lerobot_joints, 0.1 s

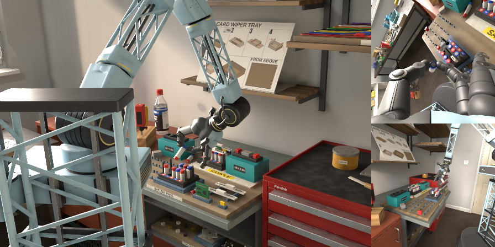R joints 24 41 -23 127 77 70 -24, 542 -155 1066, 42 67 -61, 25 -73 -64, 12, tips 0 -18 175, 30 105 172, 0 17 178, -30 94 177. Torso joints 667. Base. Camera -934 -416 1633, 94 16 -31, 16 -99 -4
{"j1.pos": 23.5, "j2.pos": 41.1, "j3.pos": -22.6, "j4.pos": 127.3, "j5.pos": 77.1, "j6.pos": 69.7, "j7.pos": -24.4, "grip.pos": 8, "thumb_x.pos": 0.0, "thumb_y.pos": -18.5, "thumb_z.pos": 175.1, "index_x.pos": 30.3, "index_y.pos": 105.2, "index_z.pos": 172.1, "middle_x.pos": 0.0, "middle_y.pos": 16.6, "middle_z.pos": 177.6, "ring_x.pos": -30.3, "ring_y.pos": 94.5, "ring_z.pos": 176.6, "t1.pos": 666.5, "forward.pos": 0.0, "left.pos": 0.0, "turn_left.pos": 0.0}

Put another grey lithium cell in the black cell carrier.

{"j1.pos": 22.4, "j2.pos": 41.0, "j3.pos": -19.8, "j4.pos": 126.8, "j5.pos": 77.2, "j6.pos": 67.9, "j7.pos": -38.6, "grip.pos": 0, "thumb_x.pos": 0.0, "thumb_y.pos": -3.6, "thumb_z.pos": 169.0, "index_x.pos": 30.3, "index_y.pos": 107.7, "index_z.pos": 170.4, "middle_x.pos": 0.0, "middle_y.pos": -9.0, "middle_z.pos": 165.7, "ring_x.pos": -30.3, "ring_y.pos": 94.4, "ring_z.pos": 176.7, "t1.pos": 666.5, "forward.pos": 0.0, "left.pos": 0.0, "turn_left.pos": 0.0}
